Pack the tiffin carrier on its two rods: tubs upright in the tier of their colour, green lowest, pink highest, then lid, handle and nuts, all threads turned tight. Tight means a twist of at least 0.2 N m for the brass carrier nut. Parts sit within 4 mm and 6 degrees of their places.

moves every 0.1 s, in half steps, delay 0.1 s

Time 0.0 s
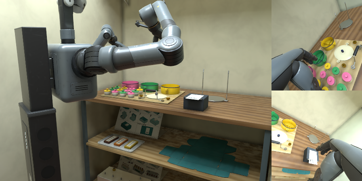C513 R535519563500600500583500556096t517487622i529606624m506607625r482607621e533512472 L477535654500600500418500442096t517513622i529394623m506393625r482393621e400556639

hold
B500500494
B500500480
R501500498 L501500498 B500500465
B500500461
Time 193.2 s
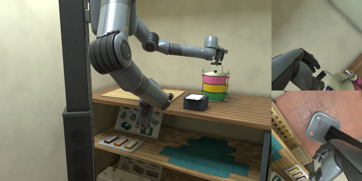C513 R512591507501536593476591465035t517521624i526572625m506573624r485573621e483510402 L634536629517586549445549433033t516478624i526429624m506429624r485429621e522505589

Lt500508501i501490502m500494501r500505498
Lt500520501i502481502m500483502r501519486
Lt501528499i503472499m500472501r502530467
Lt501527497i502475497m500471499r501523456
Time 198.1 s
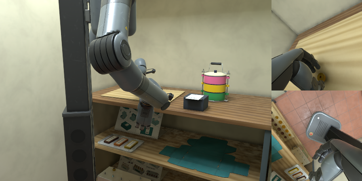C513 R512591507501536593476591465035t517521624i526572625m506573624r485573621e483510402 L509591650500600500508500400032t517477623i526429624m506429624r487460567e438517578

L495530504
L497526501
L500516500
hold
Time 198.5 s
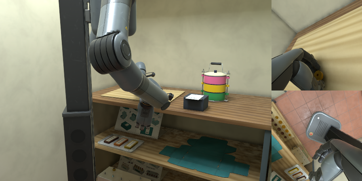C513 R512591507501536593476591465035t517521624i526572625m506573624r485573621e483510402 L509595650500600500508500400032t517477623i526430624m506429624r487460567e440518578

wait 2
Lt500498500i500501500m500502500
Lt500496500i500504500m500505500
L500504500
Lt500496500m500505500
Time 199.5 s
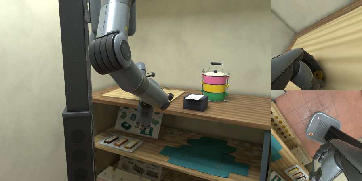C513 R512591507501536593476591465035t517521624i526572625m506573624r485573621e483510402 L509595650500600500508500400020t516474624i525436625m506439625r487460567e440518578

Lt500499500i500504500m500499500
Lt501494499i500501500m500502499
Lt501490497i500502499m500504498r500500497
Lt502485496i500504498m500506497
L498500499r500500497
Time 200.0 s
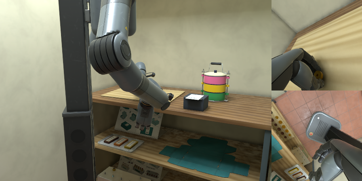C513 R512591507501536593476591465035t517521624i526572625m506573624r485573621e483510402 L509595650500600500508500400018t517473624i525437625m506439625r487460565e440518578

L498476499t501487497i500506499m500506498r500500497
L499444502r500500497e481488507
L502416501r500500497e476482510
L512402501500502500500e484486513
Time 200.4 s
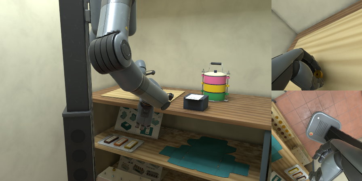C513 R512591507501536593476591465035t517521624i526572625m506573624r485573621e483510401 L509587650500600500508500400017t517471623i525436625m506439625r487460561e436516578

L542414499499504502500m500507497r500500497e511500522
L576434498499504502500e544514532
L597446500500506500500e563518538
L600454498500506500500t501488497r500499499e572518537
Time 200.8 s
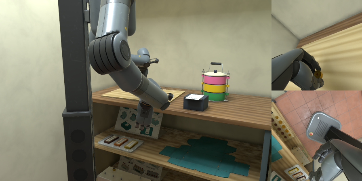C513 R512591507501536593476591465035t517521624i526572625m506573624r485573621e483510401 L520569650500600500506500400017t517472623i525437625m506439625r487460558e443517584

L602458496500506500500e580516535
L600458495500506500500e585512536
L600456495500506500500r500499499e587506532
L600456495500506500500e589502529
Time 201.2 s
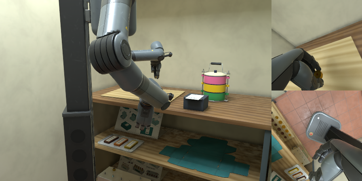C513 R512591507501536593476591465035t517521624i526572625m506573624r485573621e483510401 L545559649500600500501500400017t517472623i525437625m506439625r487459557e461520592

L600456498500506500500e591496526
L602458496500506500500e594492522
L600456495500506500500e593486520
L600458495501506498500e592480514
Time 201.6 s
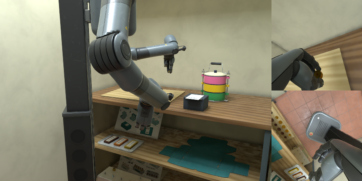C513 R512591507501536593476591465035t517521624i526572625m506573624r485573621e483510401 L565551649499600500497500400017t517472623i525437625m506439625r487458557e482518597

L600458495501506498500e591474511
L602460496501506498500
L602466496501506498500
L607474495500506500500
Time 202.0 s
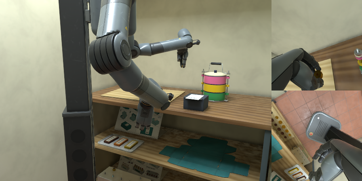C513 R512591507501536593476591465035t517521624i526572625m506573624r485573621e483510402 L587542648499600500493500400017t517472623i525437625m506439625r487458557e503511599

L607486495500506500500
L604494496501506498500
L587498496
L563500497501504498500
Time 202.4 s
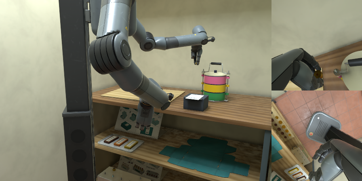C513 R512591507501536593476591465035t517521624i526572625m506573624r485573621e483510401 L610540647499600500489499401017t517472623i525437625m506439625r487458557e524499595

L534502496
hold
hold
L497502501499500497500
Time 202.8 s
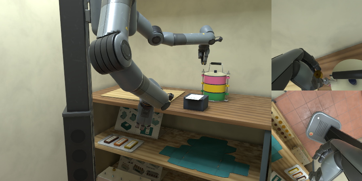C513 R512591507501536593476591465035t517521624i526572625m506573624r485573621e483510401 L617540647499600500487500401017t517472623i525437625m506439625r487458557e528496593

hold
L500500500
L500502500
L498516499
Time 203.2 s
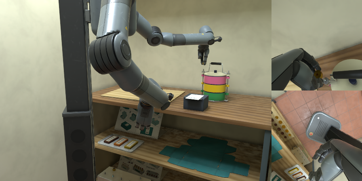C513 R512591507501536593476591465035t517521624i526572625m506573624r485573621e483510401 L617540647500600500487500401017t517472623i525437625m506439625r487458557e527496594

L498528496
L498522496t500489497i500507497r500499500
hold
hold
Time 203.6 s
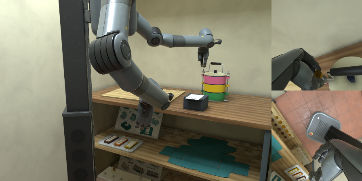C513 R512591507501536593476591465035t517521624i526572625m506573624r485573621e483510401 L616544646500600499487499401017t516472623i525437624m506439625r486458557e527497593

hold
hold
hold
L499502502
L499504502
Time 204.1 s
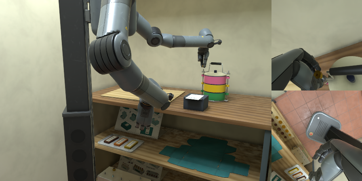C513 R512591507501536593476591465035t517521624i526572625m506573624r485573621e483510401 L616545647500600499487499401017t516472623i525437624m506440625r486457557e527497593

L499506502
L498508499
L498510499
L500512500
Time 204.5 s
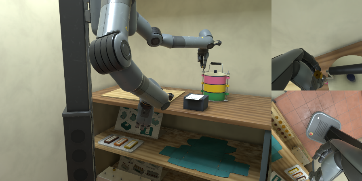C513 R512591507501536593476591465035t517521624i526572625m506573624r485573621e483510401 L616547647500600499488499401017t516472623i525437624m506440625r486457557e527498593

L500512500
L500510500
L500514500t502487497i500505499m500506498
L500500500
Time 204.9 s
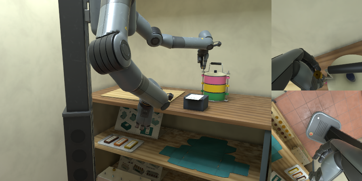C513 R511591507501536593476591465035t517521624i526572625m506573624r485573621e483510401 L616547647500600500487500401017t516472623i525438624m506440624r486457557e527497592

hold
hold
hold
hold
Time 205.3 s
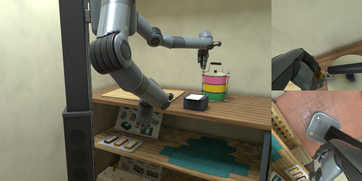C513 R512591507501536593476591465035t517521624i526572625m506573624r485573621e483510402 L616547647500600500487500401017t516472623i525437624m506440625r486457557e527498592

L500502500
hold
L500506500
L500508500
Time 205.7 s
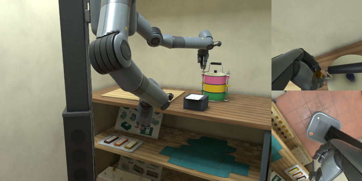C513 R512591507501536593476591465035t517521624i526572625m506573624r485573621e483510401 L616547647500600500487500401017t516472623i525437624m506440625r486457557e527498592

L500512500
L500516500
L502502501
hold
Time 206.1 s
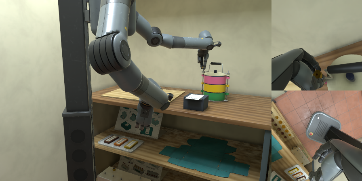C513 R512592507501536593476591465035t517521624i526572625m506573624r485573621e483510402 L616547647500600500487500401017t516472623i525437624m506440625r486457557e528497592

L502502501
hold
hold
hold
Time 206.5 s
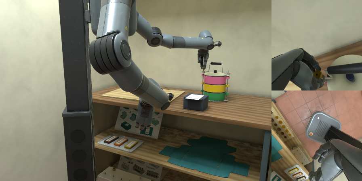C513 R512591507501536593476591465035t517521624i526572625m506573624r485573621e483510401 L616547647500600500487500401017t516472623i525437624m506440625r486457557e527497592

hold
L498502499
L498504499
L500502500
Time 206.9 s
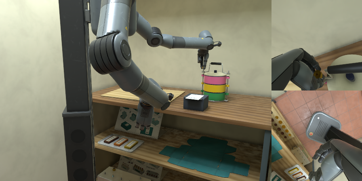C513 R512591507501536593476591465035t517521624i526572625m506573624r485573621e483510401 L616547647500600500487500401017t516472623i525437624m506440625r486457557e527498592

L502500501
L500500500
L500498500
L499496502
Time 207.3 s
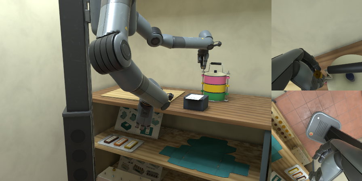C513 R512591507501536593476591465035t517521624i526572625m506573624r485573621e483510401 L616547646500600499487499401017t516472623i525437624m506440625r486457557e527498592

L498498503
L499502502
hold
L501504498
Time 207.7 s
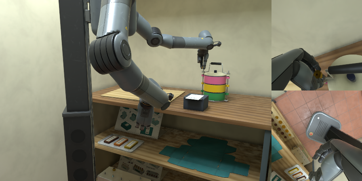C513 R512591507501536593476591465035t517521624i526572625m506573624r485573621e483510401 L616547647500600500487500401017t516472623i525437624m506440625r486457557e527498592

hold
hold
hold
L502500501
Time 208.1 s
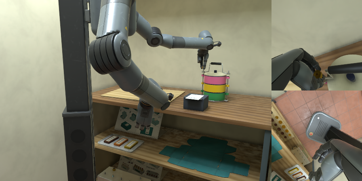C513 R512591507501536593476591465035t517521624i526572625m506573624r485573621e483510401 L616547647500600500487500401017t516472623i525437624m506440625r486457557e527498592

L504500501
hold
L503498499t502488497
L501498498
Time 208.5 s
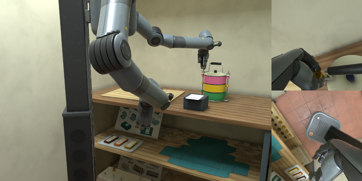C513 R512591507501536593476591465035t517521624i526572625m506573624r485573621e483510401 L617547647500600499487499401017t516472623i525437624m506440625r486457557e528497592

L501498498
L501496496
hold
hold
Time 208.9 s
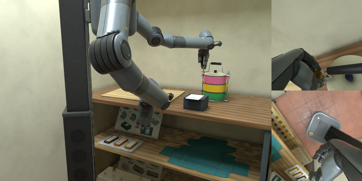C513 R512591507501536593476591465035t517521624i526572625m506573624r485573621e483510401 L617547646500600499487499401017t517472624i525437624m506440625r486457557e528497592

L500502500
L500504500
hold
L500502500
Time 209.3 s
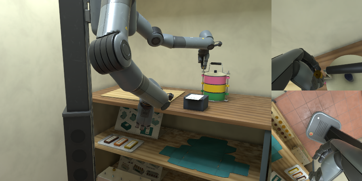C513 R512591507501536593476591465035t517521624i526572625m506573624r485573621e483510401 L617547646500600500487500401017t517472624i525437624m506440625r486457557e528497592

L500504500
hold
L496504502
L498502503
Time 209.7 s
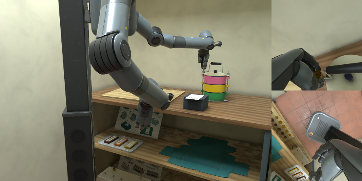C513 R512591507501536593476591465035t517521624i526572625m506573624r485573621e483510401 L617547646500600500487500401017t517472624i525437624m506440625r486457557e528497592

L497500501
L496500499
L494500501
L496498502
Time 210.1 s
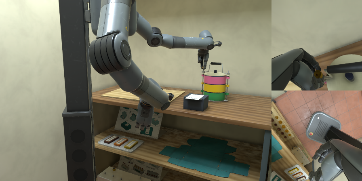C513 R512591507501536593476591465035t517521624i526572625m506573624r485573621e483510401 L616547646500600500487500401017t517472624i525437624m506440625r486457557e527498592

hold
L500500500
L500502500
L500504500
hold
L501504498
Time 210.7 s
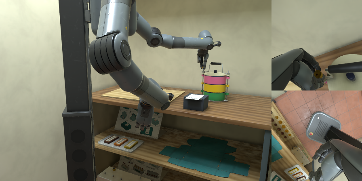C513 R512591507501536593476591465035t517521624i526572625m506573624r485573621e483510401 L616547646500600500487500401017t517472624i525437624m506440625r486457557e527498592

Lt500488497
L500502500
L499500502
L501500503
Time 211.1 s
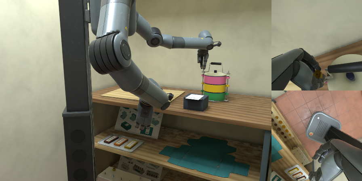C513 R512591507501536593476591465035t517521624i526572625m506573624r485573621e483510401 L616547646500600500487500401017t517472623i525437624m506440625r486457557e527498592

L501498503
L501498503
L501500503
L501502503
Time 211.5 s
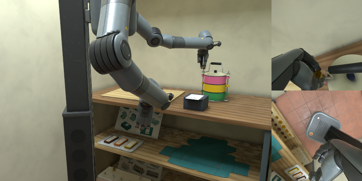C513 R512591507501536593476591465035t517521624i526572625m506573624r485573621e483510401 L616547647500600499487499401017t516472623i525437624m506440625r486457557e527498592

hold
L498504499
hold
L498504499
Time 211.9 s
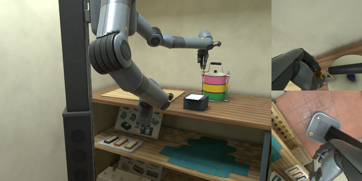C513 R512591507501536593476591465035t517521624i526572625m506573624r485573621e483510401 L616547647500600500487500401017t516472623i525437624m506440625r486457557e527498592

hold
L500502500
hold
hold
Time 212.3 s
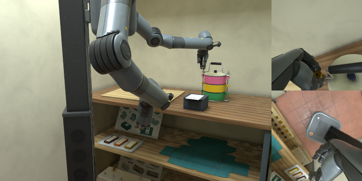C513 R512591507501536593476591465035t517521624i526572625m506573624r485573621e483510401 L616548647500600499487499401017t516472623i525437624m506440625r486457557e527498592

hold
L498500499
L500504500
hold
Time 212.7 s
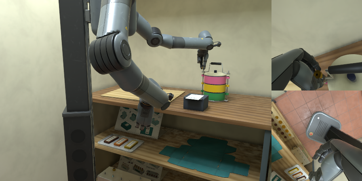C513 R512591507501536593476591465035t517521624i526572625m506573624r485573621e483510401 L616548647500600500487500401017t516472623i525437624m506440625r486457557e527498592

L501502498
L499504497
hold
L500504500
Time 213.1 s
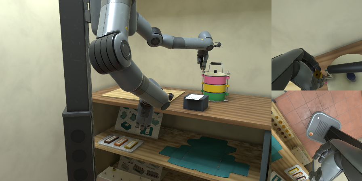C513 R512591507501536593476591465035t517521624i526572625m506573624r485573621e483510401 L616549647500600500488500401017t516472623i525437624m506440625r486457557e527498592

hold
L501502498
L500502500
L500504500
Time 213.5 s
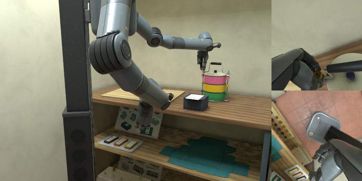C513 R512591507501536593476591465035t517521624i526572625m506573624r485573621e483510401 L616550647500600500488500401017t516472623i525437624m506440625r486457557e527498592

hold
L501502498
L501504498
L500504500t502489497i500506498m500507496
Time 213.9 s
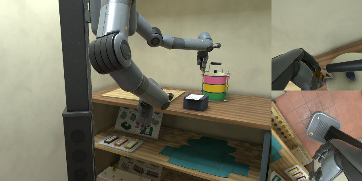C513 R512591507501536593476591465035t517521624i526572625m506573624r485573621e483510401 L616550647500600500488500401017t516472623i525437624m506440625r486457557e527498592

L500506500
hold
L500506500
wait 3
L502500501
hold
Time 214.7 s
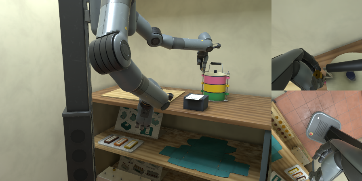C513 R512591507501536593476591465035t517521624i526572625m506573624r485573621e483510401 L616550647500600499487499401017t516472623i525437624m506440624r486457557e527498592

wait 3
Lt502490498i500505499m500505498
Lt501496499i500502499m500502499
Lt500501500i500499500m500499500
Lt500501500m500499500
Lt500502500i500498500m500498500
Lt500502500i500497500m500498500
Lt500504500i500495500m500495500
Lt500504500i500495500m500491500r500501504
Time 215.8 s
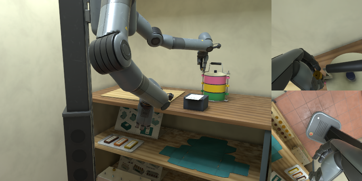C513 R512591507501536593476591465035t517521624i526572625m506573624r485573621e483510401 L616550647500600499487499401024t516476623i525434624m506437624r486457557e528498592

Lt501502500i500496500r500503506
Lr500502507
L498498499i500498500r500501505
L496478499r500500504
